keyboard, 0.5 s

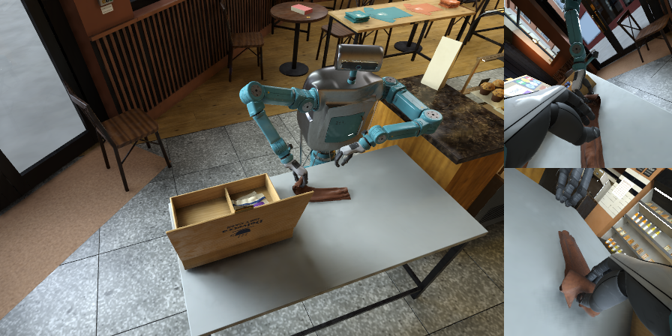R 225 1120 1017, 12 99 -12, 72 -17 -67, 8, tips 16 35 124, 22 58 125, 4 58 125. L 425 1045 1079, -23 97 -6, 94 24 23, 15, tips 15 -32 125, 21 -62 125, 4 -62 126. Base. Camera 1162, -1 70 71, 100 2 0

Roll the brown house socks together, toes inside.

R> d10 r6 s8 i12 q2 j13 x8
